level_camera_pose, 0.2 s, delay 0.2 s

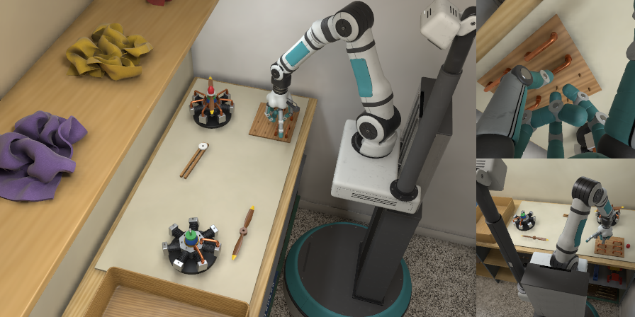R 163 1394 1493, 0 100 0, -96 0 27, 21, tips 0 -19 147, 110 -36 130, 11 14 146, -11 15 147, 20 7 93. Base. Camera 1487, 0 74 67, 100 0 0
R541849623500600500404500527021t500500500i500500500m500500500r500500500l500500500 B500500500

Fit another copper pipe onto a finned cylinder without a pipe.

R541850623500600500404500527021i501499499l500500501
